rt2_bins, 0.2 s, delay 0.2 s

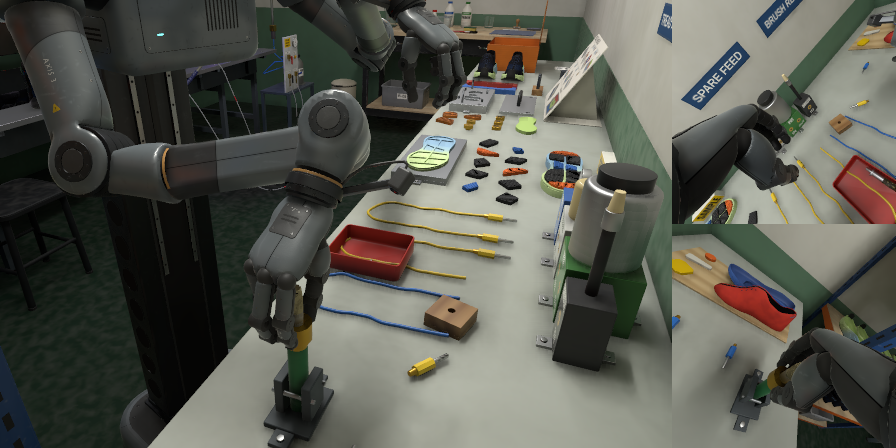R 565 -224 136, 0 0 -100, 13 -99 0, 28, tips 16 24 124, 26 70 125, 6 68 125, -14 42 57. L 470 186 305, 0 0 -100, -100 0 0, 34, tips 17 -22 123, 26 -72 124, 6 -72 124, -13 -40 67. Base. Camera 881 -530 487, -57 68 -46, 76 65 0

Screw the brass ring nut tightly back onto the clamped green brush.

0 128 128 128 130 132 179 159 128 125 128 129 132 128 128 131 128 128 128 129 128 128 128 128 128 128 164 128 128 128 128 128 128 128 128 128 128 128 128 128 128 128
